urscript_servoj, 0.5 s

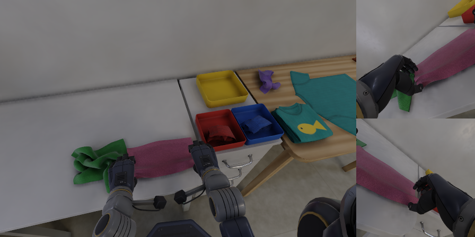R joints 19 -40 -32 126 -19 -30 -1, 367 -91 797, 41 5 -91, 91 10 41, 43, tips 15 18 124, 21 75 126, 4 76 125, -13 76 122, -27 78 109. L joints -19 -37 -17 128 -56 -48 56, 341 129 796, 40 4 -91, -91 -10 -41, 42, tips 15 -18 124, 21 -75 125, 4 -76 125, -12 -76 121, -28 -78 109. Torso joints 516. Base. Head -6 52. Camera 105 -7 1371, 62 -6 -78, -10 -100 0
servoj([0.3370, -0.6938, -0.5566, 2.2014, -0.3295, -0.5185, -0.0130]) # right
rq_move(142) # right
set_thumb([0.015, 0.018, 0.124]) # right
set_index([0.021, 0.075, 0.126]) # right
set_middle([0.004, 0.076, 0.125]) # right
set_ring([-0.013, 0.076, 0.122]) # right
set_little([-0.027, 0.078, 0.109]) # right
servoj([-0.3252, -0.6434, -0.2907, 2.2342, -0.9829, -0.8359, 0.9800]) # left
rq_move(143) # left
set_thumb([0.015, -0.018, 0.124]) # left
set_index([0.021, -0.075, 0.125]) # left
set_middle([0.004, -0.076, 0.125]) # left
set_ring([-0.012, -0.076, 0.121]) # left
set_little([-0.028, -0.078, 0.109]) # left
set_torso([0.516])
set_base([0.000, 0.000, 0.0000])
set_head([-0.0977, 0.8992])

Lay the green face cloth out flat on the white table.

servoj([0.3813, -0.6781, -0.6215, 2.2684, -0.3372, -0.6593, -0.0411]) # right
set_index([0.021, 0.076, 0.126]) # right
set_middle([0.004, 0.076, 0.126]) # right
set_little([-0.027, 0.077, 0.109]) # right
servoj([-0.3299, -0.6114, -0.2985, 2.3068, -0.8768, -0.9389, 0.8571]) # left
set_index([0.021, -0.076, 0.125]) # left
set_base([0.000, 0.000, -0.0001])
